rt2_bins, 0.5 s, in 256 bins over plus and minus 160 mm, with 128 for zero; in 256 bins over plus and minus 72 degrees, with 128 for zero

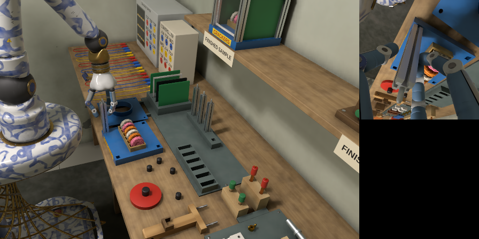R 326 12 110, 3 -21 -98, 100 4 2, 21, tips 0 -41 147, 7 2 147, -7 2 147. Base. Camera 168 -888 737, 36 72 -59, 91 -40 7

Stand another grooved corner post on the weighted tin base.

0 128 128 128 128 128 128 211 128 126 128 127 128 127 128 128 128 128 128 128
